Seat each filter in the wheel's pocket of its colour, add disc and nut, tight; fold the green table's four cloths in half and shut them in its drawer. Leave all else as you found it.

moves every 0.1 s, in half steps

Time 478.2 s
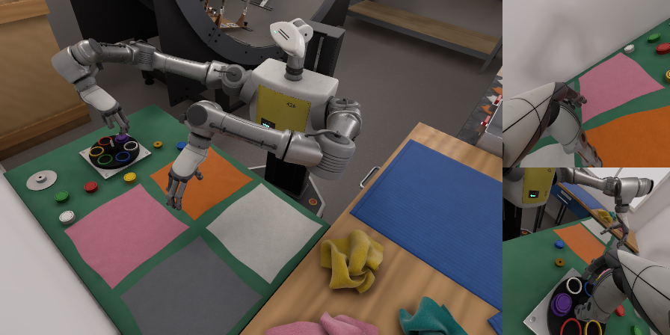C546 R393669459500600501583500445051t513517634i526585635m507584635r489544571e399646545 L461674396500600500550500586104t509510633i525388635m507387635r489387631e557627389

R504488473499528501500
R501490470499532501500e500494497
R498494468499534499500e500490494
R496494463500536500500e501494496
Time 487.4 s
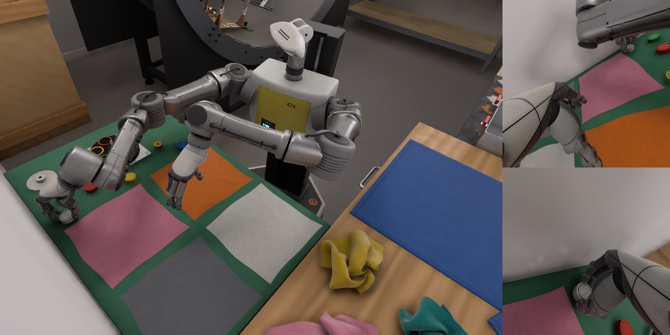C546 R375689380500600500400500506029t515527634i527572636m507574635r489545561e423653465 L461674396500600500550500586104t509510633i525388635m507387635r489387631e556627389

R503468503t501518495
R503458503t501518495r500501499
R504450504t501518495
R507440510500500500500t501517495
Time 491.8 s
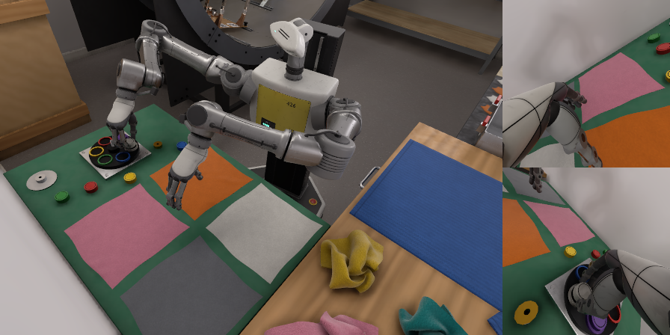C546 R402681454500600500465500406029t515527634i527572636m507574635r489546560e407635567 L461674396500600500550500586104t509510633i525388635m507387635r489387631e557627389

R503504500
R503504500
R503504500
hold
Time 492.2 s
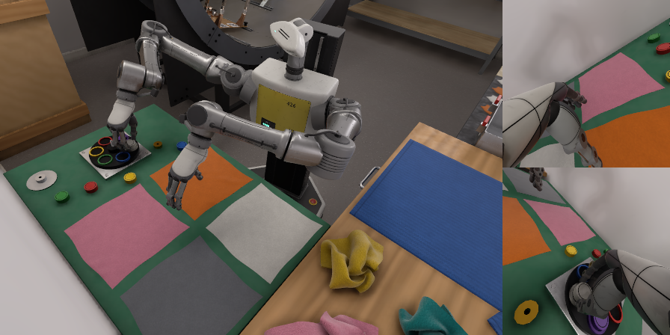C546 R402682454500600500465500406029t515527634i527572636m507573635r489546560e407635567 L461674396500600500550500586104t509510633i525388635m507387635r489387631e557627389

R501500501
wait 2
R503498500
Rt502514497i498493498m500494498
Rt501505499i499498499m500498499
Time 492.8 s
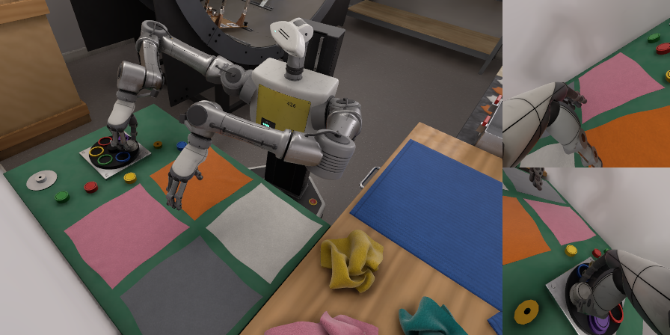C546 R402683454500600500465500406029t515527634i527572636m507573635r489546560e407635567 L461674396500600500550500586104t509510633i525388635m507387635r489387631e557627389

Rt500499500i500501500m500501500
hold
Ri500501500m500501500
Rt500499500i500501500m500501500
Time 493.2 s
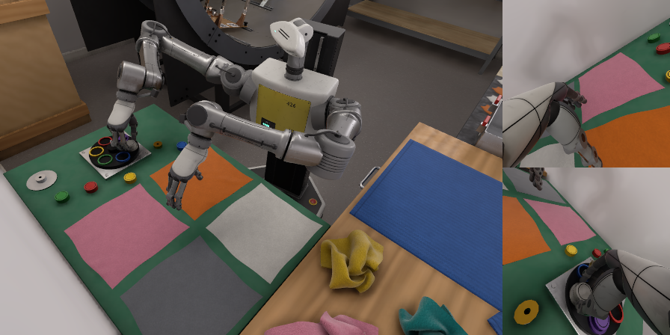C546 R402683454500600500465500406033t514525634i527574636m507575635r489546560e407635567 L461674396500600500550500586104t509510633i525388635m507387635r489387631e557627389

Rt500497500i500503500m500503500
Rt499494500i500507500m500506500r500499503
Rt499496500m500505500r500498506
Rt500499500i499504500r500497507
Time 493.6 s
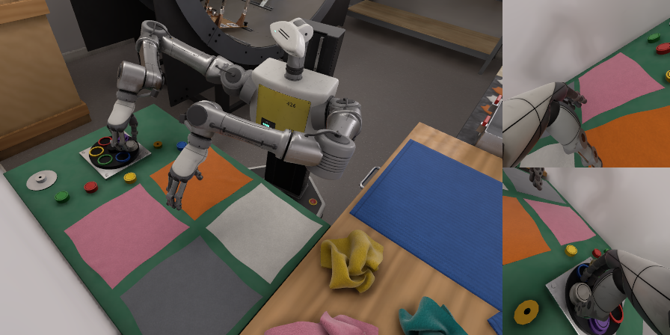C546 R402683454500600500465500406044t514520634i527580636m507580635r489545563e407635567 L461674396500600500550500586104t509510633i525388635m506387635r489387631e557627389

Rr500498507
hold
Rr500500503
hold
hold
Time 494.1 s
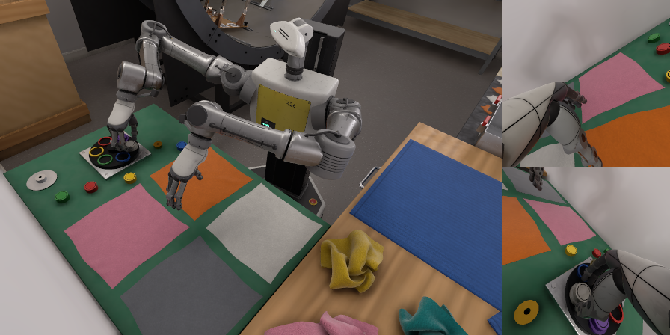C546 R402683454500600500465500406044t514521634i526581636m507581635r489543570e407635567 L461674396500600500550500586104t509510633i525388635m506387635r489387631e557627389

R504488501r500500501
R503474500
R500456497
R497444489t500499500i500501500
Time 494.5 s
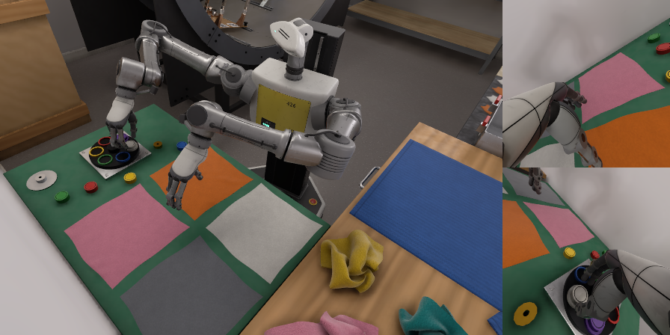C546 R402680454500600500465500406044t514521634i526581636m507581635r489543571e407635567 L461674396500600500550500586104t509510633i525388635m507387635r489387631e557627389

R486450465500506500500
R473464436500514500500m500501500e464532419
R464482419500518500500t500498500i500501500m500502500
R464492413500520500500t500499500m500501500
